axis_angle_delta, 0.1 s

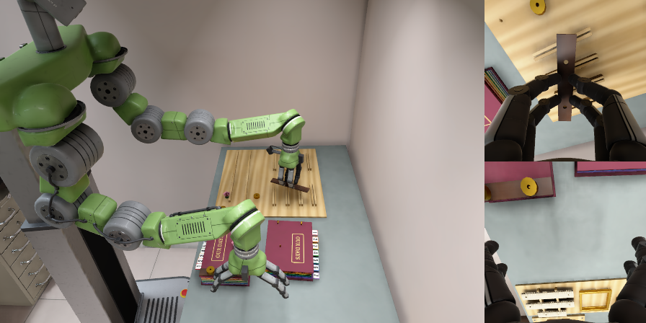R 457 -301 111, 0 0 -100, 98 -19 0, 126, tips 18 -94 133, 18 94 134, -18 93 134, -18 -94 134. L 638 149 92, -1 0 -100, 54 84 0, 9, tips 18 11 147, 18 -14 147, -18 -13 147, -18 14 147. Base. Camera 464 -847 904, 0 82 -57, 100 -5 -7

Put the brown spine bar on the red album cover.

right position: 0.0 0.0 0.0; rotation: -0.60 0.79 -0.12 0.1; thumb: 0.0 0.1 0.0; index: 0.0 0.0 0.0; middle: 0.0 0.1 -0.1; ring: 0.0 0.0 0.0
left position: 1.4 -3.3 0.0; rotation: -0.03 -0.03 1.00 12.0; gripper: 0.0; thumb: 0.0 -1.0 -0.5; index: 0.0 1.6 -0.7; middle: 0.0 1.8 -0.7; ring: 0.0 -1.7 -0.7
base: 0.0 0.0 0.0
